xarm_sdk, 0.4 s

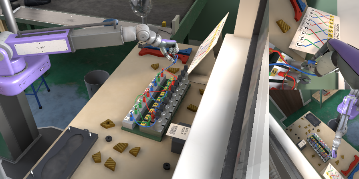R 839 355 173, 60 -20 -77, 34 94 2, 0, tips 15 36 122, 16 59 122, 7 33 70, -8 29 64, -17 31 57. Base. Camera 1186 -884 962, -34 72 -61, 92 40 -4
arm.set_servo_cartesian([839.4, 354.7, 172.6, 178.8, 39.4, 159.5])
arm.set_gripper_position(0)
arm.move_thumb(15.2, 36.3, 122.2)
arm.move_index(16.1, 59.4, 121.7)
arm.move_middle(7.2, 32.8, 70.3)
arm.move_ring(-7.6, 29.0, 64.4)
arm.move_little(-16.9, 30.8, 57.0)
base.move(0.0, 0.0, 0.0)

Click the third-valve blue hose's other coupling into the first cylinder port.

arm.set_servo_cartesian([853.1, 351.3, 108.4, 182.6, 45.2, 164.5])
arm.move_thumb(16.2, 46.3, 118.2)
arm.move_index(17.1, 52.9, 120.2)
arm.move_middle(7.2, 32.8, 69.8)
arm.move_ring(-8.1, 29.4, 63.9)
arm.move_little(-16.1, 30.9, 57.5)
